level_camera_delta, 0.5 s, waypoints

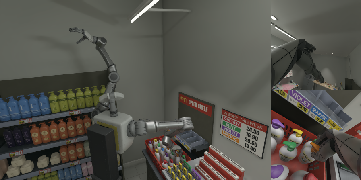R 370 1050 1240, 8 100 1, 98 -8 16, 18, tips 16 34 134, 26 68 135, 7 68 135, -11 46 60. L -510 -188 1269, -98 17 -11, 6 77 64, 104, tips 9 10 133, 25 -112 135, 6 -113 135, -11 -113 131. Base. Camera 1855, -2 25 97, 100 7 0

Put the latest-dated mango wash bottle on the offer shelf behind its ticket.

R510355581500488506485t501521493i498489497m500491496r500499501 L499500499500500500500 B500500500
